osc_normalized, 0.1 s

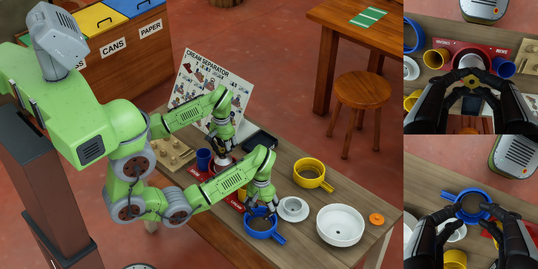R 453 -317 860, 0 0 -100, -39 92 0, 30, tips 19 -23 146, 18 23 147, -18 23 147, -18 -23 146. L 527 -58 918, 0 0 -100, -13 99 0, 0, tips 20 9 144, 18 -8 145, -18 -7 144, -18 11 145. Base. Camera -311 -1011 2174, 45 58 -68, 74 -66 -7

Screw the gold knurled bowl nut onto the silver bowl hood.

[0.000, 0.000, 0.000, 0.000, 0.000, 0.000, 0.53, 0.000, 0.000, 0.000, 0.000, 0.000, 0.000, 0.000, 0.000, 0.000, 0.000, 0.000, 0.000, -0.003, 0.000, 0.000, 0.000, 0.002, -0.348, 1.00, 0.000, 0.000, 0.000, 0.000, 0.000, 0.000, 0.000, 0.000, 0.000, 0.000, 0.000, 0.000, 0.000, 0.000, 0.000]
